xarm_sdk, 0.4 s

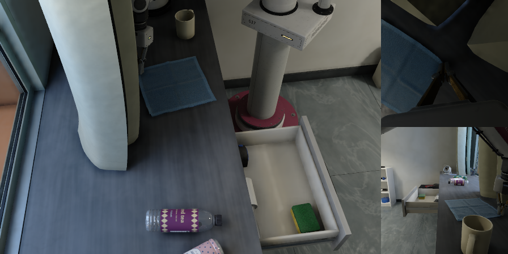R 681 -225 163, 23 7 -97, 21 -98 -2, 2. Camera 1349 604 1179, -45 -39 -80, -62 78 -3
arm.set_servo_cartesian([681.3, -225.1, 162.5, -178.7, -13.8, 11.7])
arm.set_gripper_position(13)

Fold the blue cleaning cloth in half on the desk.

arm.set_servo_cartesian([678.8, -216.2, 182.9, -178.7, -13.7, 11.7])
arm.set_gripper_position(0)
